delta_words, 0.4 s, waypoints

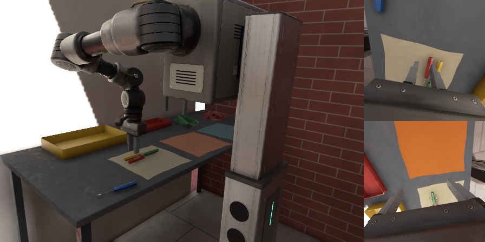R -23 266 1248, 0 100 0, 76 0 -65, 110. L -181 377 974, 0 100 0, -75 0 66, 29. Base. Camera 448, 1 25 97, 100 -4 0

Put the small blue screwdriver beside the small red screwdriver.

R right 0 L right 9 up 11 near 85 cw 4 open 7 B500500500
